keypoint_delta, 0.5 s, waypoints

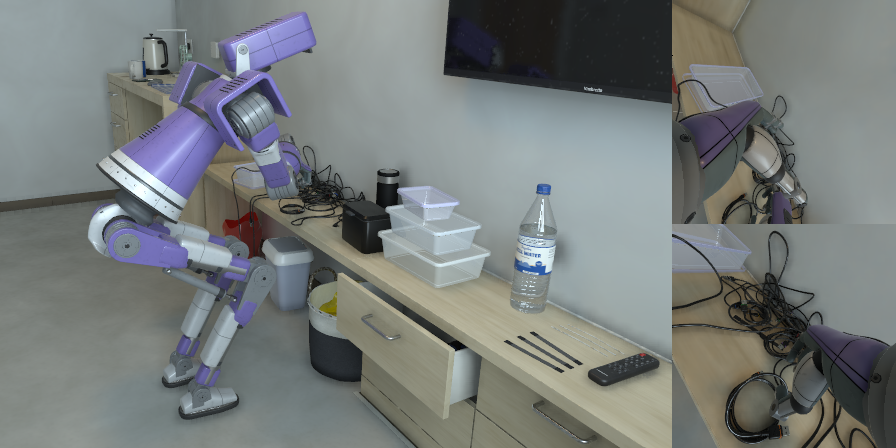R -127 597 2123, 1 100 0, 55 -1 84, 26, tips 16 19 106, 16 75 107, 6 43 74, -10 40 66. L -245 369 2212, 97 23 -11, -1 -38 -92, 96, tips 15 12 123, 21 -106 124, 4 -106 125, -13 -107 122. Camera 1145, 1 32 95, 100 -2 0

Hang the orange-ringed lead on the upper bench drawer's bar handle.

R498574500505501505500501497t500500500i500499500m500500500r500499501 L500501500500501501500501500
